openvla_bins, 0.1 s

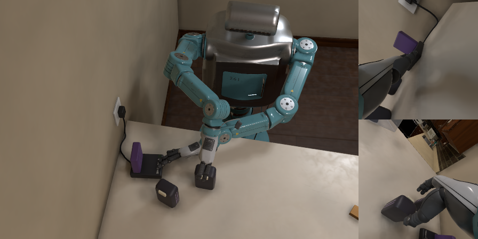R 94 166 1388, -7 59 80, -29 76 -59, 81, tips 15 -1 124, 21 94 126, 4 95 125. L 9 194 1589, -28 80 54, 91 3 42, 31, tips 56 -104 75, 27 -145 94, 4 -153 102. Camera 2321, -3 -60 -80

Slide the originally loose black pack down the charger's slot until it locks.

124 126 127 118 145 117 215 128 128 128 128 128 128 128 128 128 128 128 128 128 128 128 41 128 128 128 128 128 128 128 128 128
